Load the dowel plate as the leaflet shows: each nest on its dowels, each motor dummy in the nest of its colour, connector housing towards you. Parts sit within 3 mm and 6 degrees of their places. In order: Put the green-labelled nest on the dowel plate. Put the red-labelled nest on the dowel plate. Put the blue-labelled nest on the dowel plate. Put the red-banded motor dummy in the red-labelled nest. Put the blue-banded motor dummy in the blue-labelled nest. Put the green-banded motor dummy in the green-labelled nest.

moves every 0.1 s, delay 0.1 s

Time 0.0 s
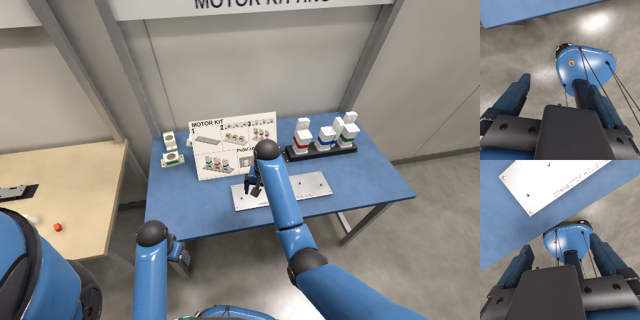C550 R519671357500600500598500482094e541636283 L442695304500600500598500482094e454647225

hold
L493501508500495500500
L482502519500487500500
L471505525500482500500
L462508524500480500500
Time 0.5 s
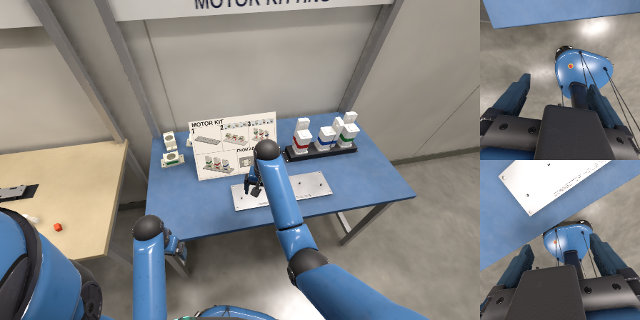C550 R519671357500600500598500482094e541636284 L435696311500600500600500499094e455649235

L456509518500478500500
L453509512500478501500
L452507507500479501500
L452506503500479501500
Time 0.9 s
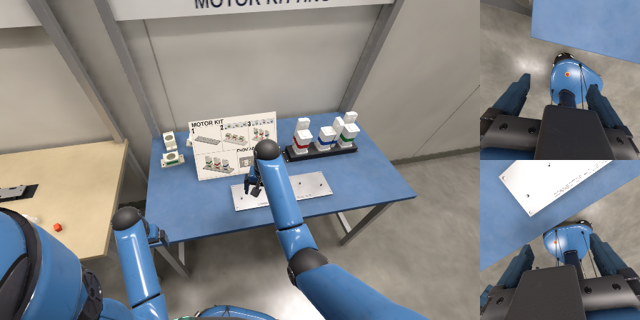C550 R519671357500600500598500482094e541636283 L411701317501600500593499536094e453651248

L451506499500480501500
L451505497500482501500
L451504495500483501500
L451504492500484500500
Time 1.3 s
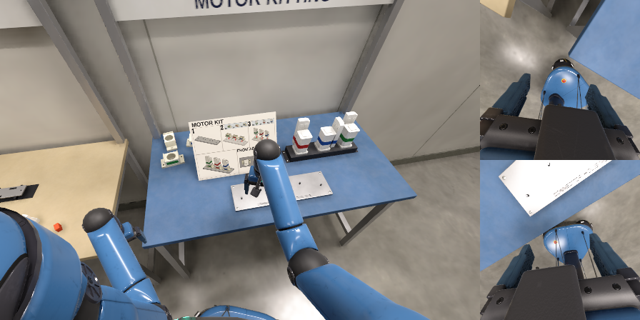C550 R519671357500600500598500482094e541636283 L389703315500600500580499560094e447651257

L452503490500485500500
L453503489499486501500
L454503487499487501500
L456502487500489501500
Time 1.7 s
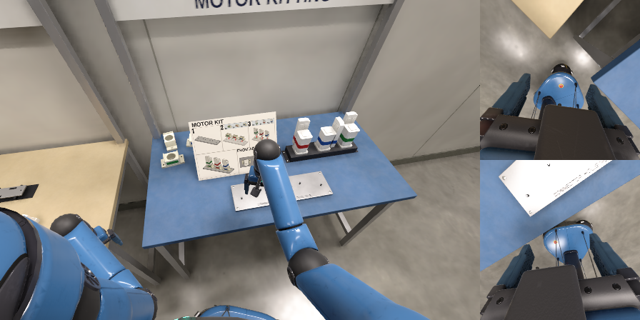C550 R519671357500600500598500482094e541636283 L371704310501600500567500574094e436650264

L463503488500491501500
L471505489500492501500
L482504493500495501500
hold
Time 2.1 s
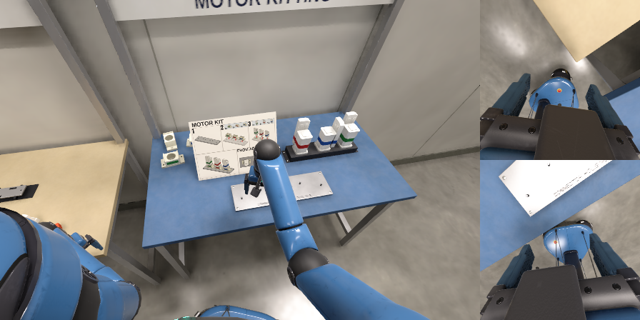C550 R519671357500600500598500482094e541636283 L358706306500600500558500582094e428648266

hold
L501500500500500500500
hold
hold
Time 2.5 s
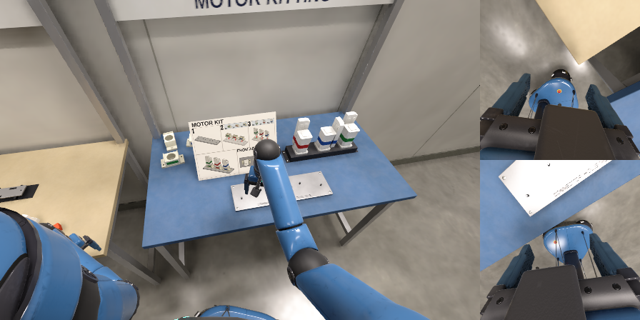C550 R519671357500600500598500482094e541636283 L358706306500600500558500582094e427648267

B502502497
B506507488
B512513477
L499501502 B518520466
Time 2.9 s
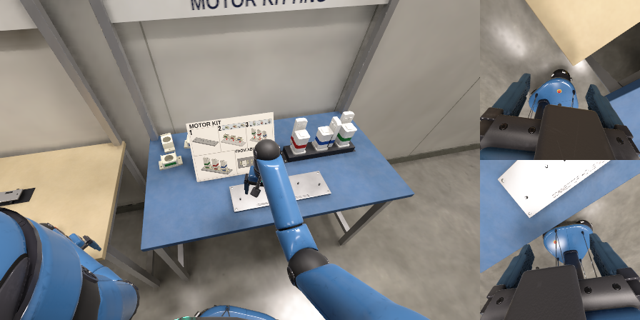C550 R519671357500600501598500482094e541636285 L357706307500600501558500582094e427648266

B524525456
B528530448
B532534441
B535536435
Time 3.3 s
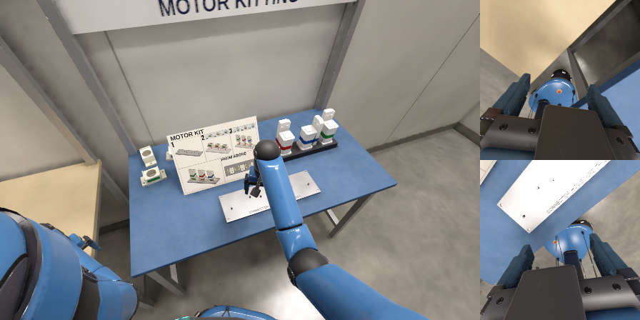C550 R519671357500600500598500482094e541636284 L358706306500600500558500582094e428648267

B537537432
B537538431
B537537432
B536536435
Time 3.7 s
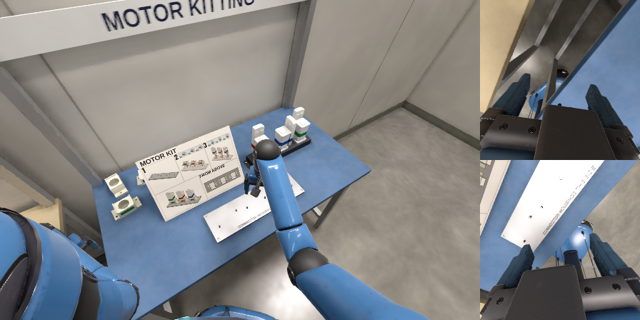C550 R519671357500600500598500482094e542636282 L358706306500600500558500582094e429648262

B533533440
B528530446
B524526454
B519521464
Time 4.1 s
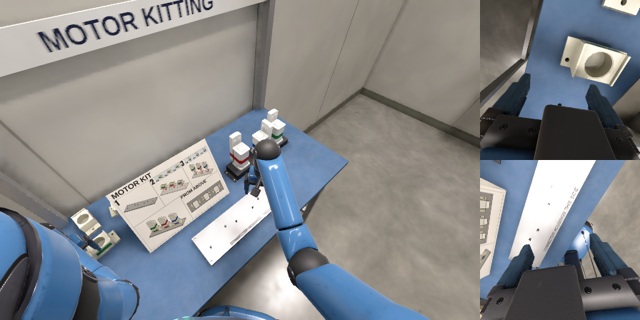C550 R519671356500600500598500482094e542636282 L358707305500600500558500582094e428648266

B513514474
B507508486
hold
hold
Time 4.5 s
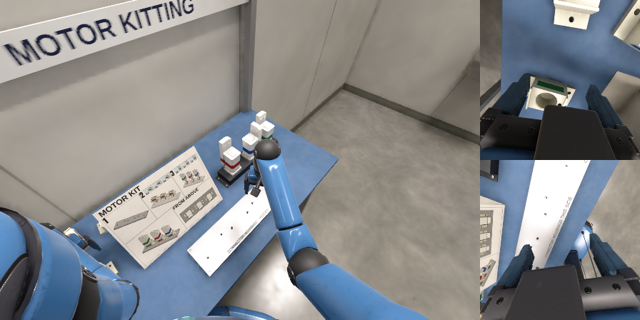C550 R519671356500600500598500482094e541636283 L358706305500600500558500582094e428648266

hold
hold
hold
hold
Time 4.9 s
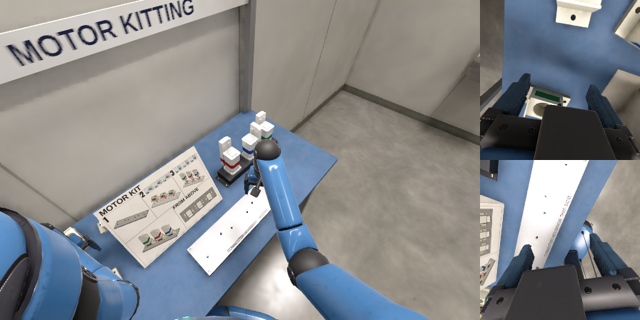C550 R519671357500600500598500482094e541636284 L358706306500600500558500582094e427648267

L506502493500503500500
L514503484500506500500
L521504476500508500500
L524505470500508500500
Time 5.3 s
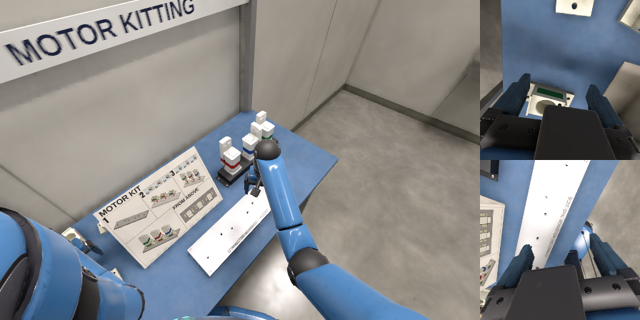C550 R519671357500600500598500482094e541636283 L363708299500600500564500577094e434650262

L526506468500507500500
L525508471500507500500
L516515482
L507522492499502500500
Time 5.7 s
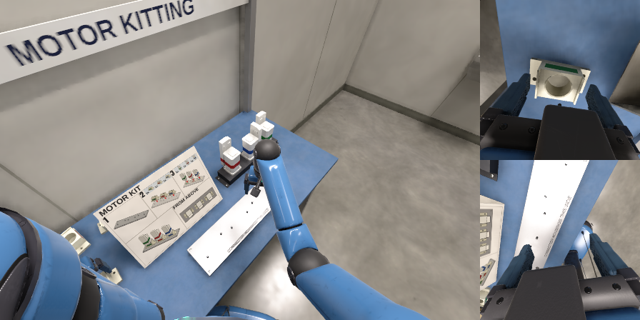C550 R519671357500600500598500482094e541636284 L373712288500600501571500571094e446651256

L502521497
L500516499
L499508500
hold
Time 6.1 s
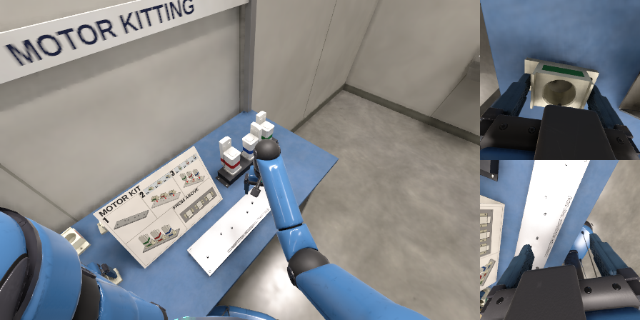C550 R519671357500600500598500482094e541636283 L374719287500600500572500570094e447651256

hold
L501499500500500500464
L500500500
hold
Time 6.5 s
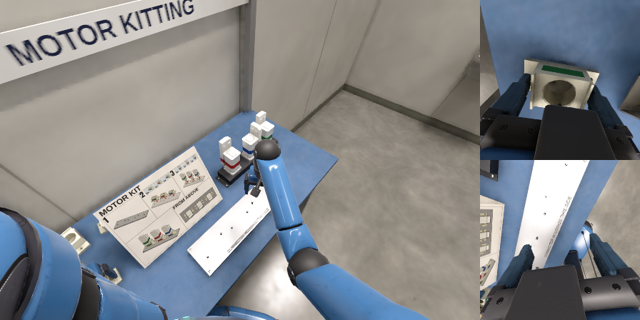C550 R519671357500600500598500482094e541636283 L373719287500600500572500570092e446651256

hold
hold
hold
L501498499
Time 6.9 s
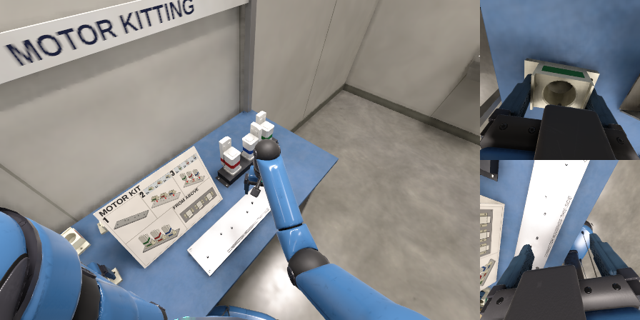C550 R519671357500600500598500482094e541636283 L374719287500600500572500570082e446651256

L504490499499500499500
L510482498497502499500
L525479496492505497500
L540480495487507494500
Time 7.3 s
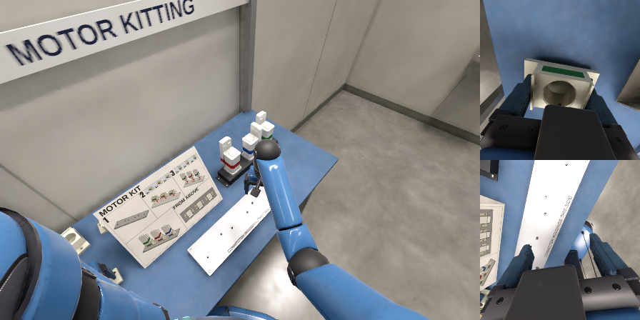C550 R519671357500600500598500482094e541636283 L379713286502600494574503567082e450651254

L548483498485508494500
L550487505486507495500
L547494517490505497500
L544500527494503499500
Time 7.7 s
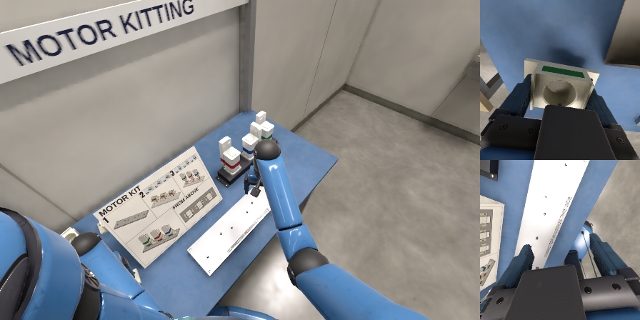C550 R519671357500600500598500482094e541636284 L402707291506596472581511557082e454651250

L542501531498502500500
L543501531501500500500
L545500529504498500500
L548497526505497500500
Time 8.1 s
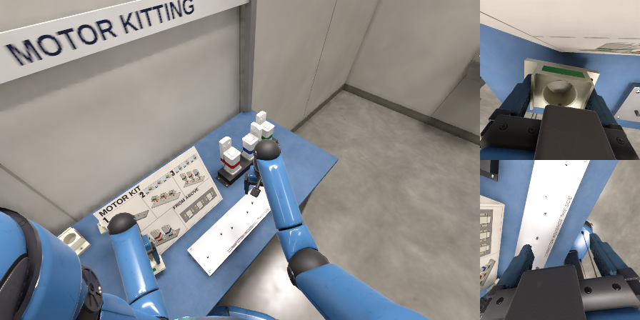C550 R519671357500600500598500482094e541636283 L419708303505596473581512557082e453651247

L550495523506497500500
L550494520507496500500
L550494520508495500500
L551494519508495500500
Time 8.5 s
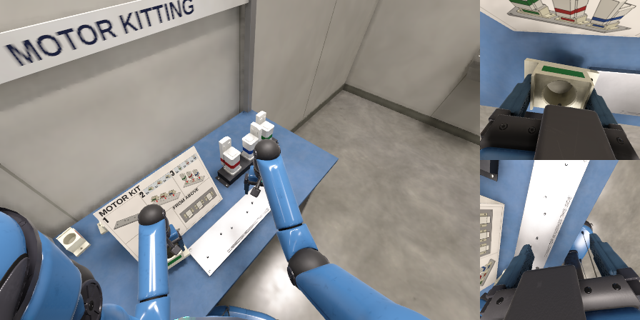C550 R519671357500600500598500482094e541636284 L441705313504598483577508563082e451651244

L551497519508495501500
L550500519507494501500
L548504518507494501500
L543508516507494501500
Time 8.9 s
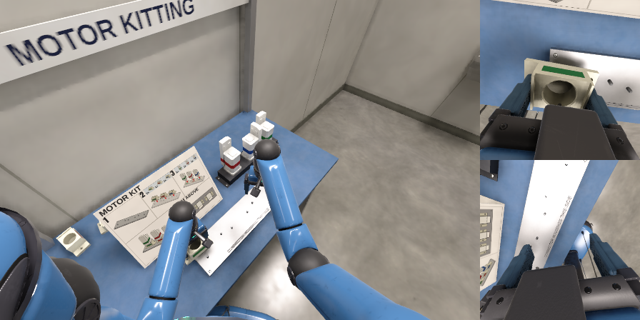C550 R519671357500600500598500482094e541636283 L463706321502600494572503570082e448651246

L533510513505495501500
L523509511504497501500
L513505507503498501500
L505501502501499500500
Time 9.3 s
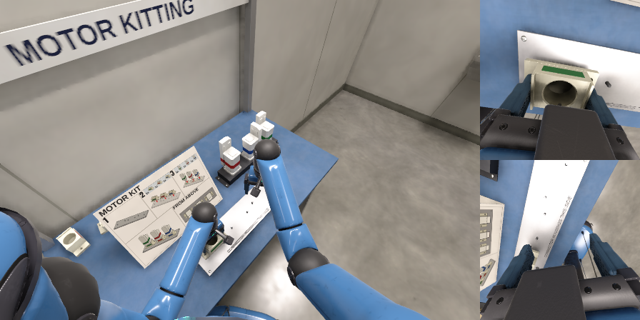C550 R519671357500600500598500482094e541636283 L473709325500600500568500574082e448651249

hold
hold
L500500499
L501502498
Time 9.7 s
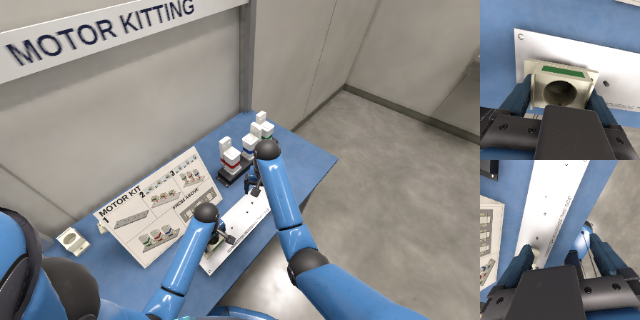C550 R519671357500600500598500482094e541636283 L474709325500600500568500574082e448651250

L501503497500500499500
L500503498
L500503500
L500504500
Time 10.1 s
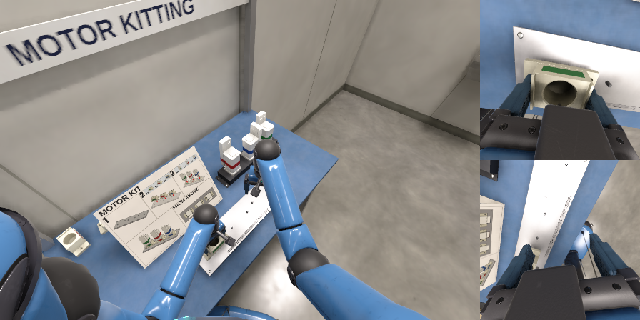C550 R519671357500600500598500482094e541636283 L474711325501600500568499574082e448651249

L500505500
L500505500
L500504500
L500504500
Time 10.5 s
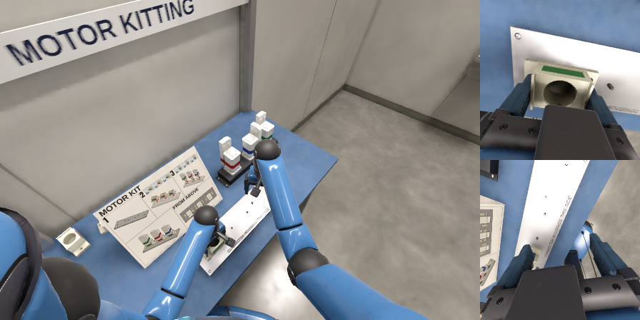C550 R519671357500600500598500482094e541636283 L474714325501600500568499574082e448651249

L500505500
L500505500
L500503499
L500501499
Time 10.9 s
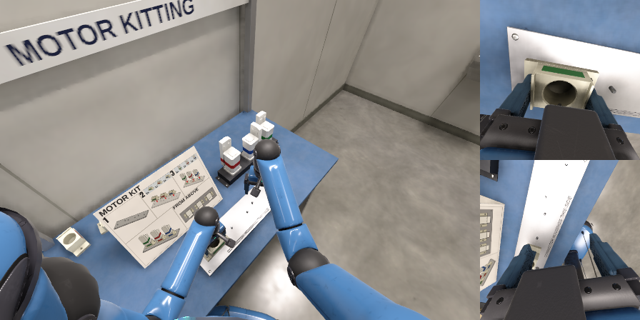C550 R519671357500600500598500482094e541636284 L474715325500600500568500574082e448651249

hold
hold
L500499500500500500500
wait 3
L500501499500500500512
R503501499 L500499499
R516507495 L500488499
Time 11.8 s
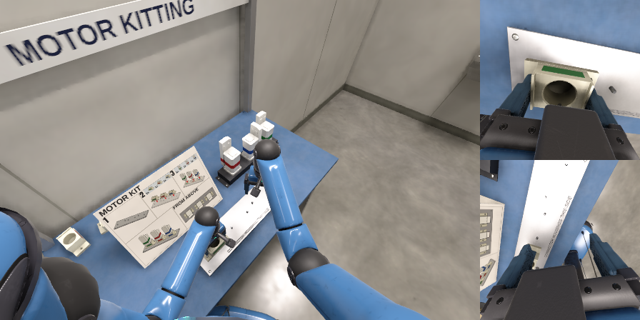C550 R519671357500600500598500482094e541636283 L474715325500600500568500574087e448651249

R530514489501500500500 L500475500
R537519481 L497472499
R539521474501500500500 L490474497499502500500
R538520469501500500500 L474479495499506500500
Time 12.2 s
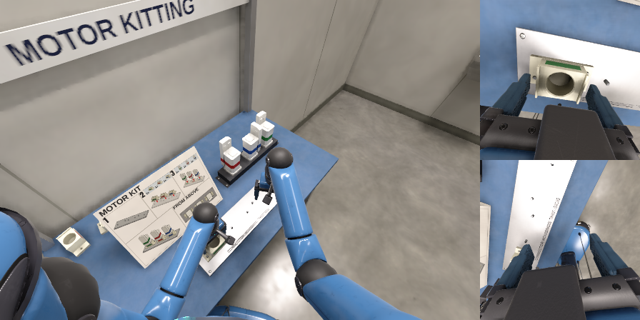C550 R534679349500600501598500482094e549643273 L472704324501600499569500573094e448651248

R535518466 L459484494499509500500
R532515463 L452488492498509501500
R531513461 L449490492498510501500
R530511459 L450490492498510501500
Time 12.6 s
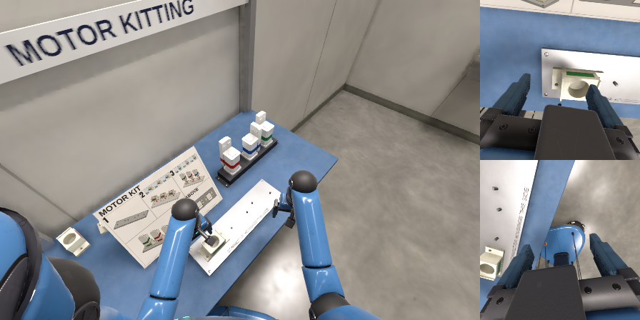C550 R548686335499600502598501482094e555649255 L455699321501600498577501564094e450651244

R529510458499500499500 L451491491498510502500
R527508458 L451492491498511503500
R524506459498500500500 L450492490498511503500
R519503465 L449491489499511502500
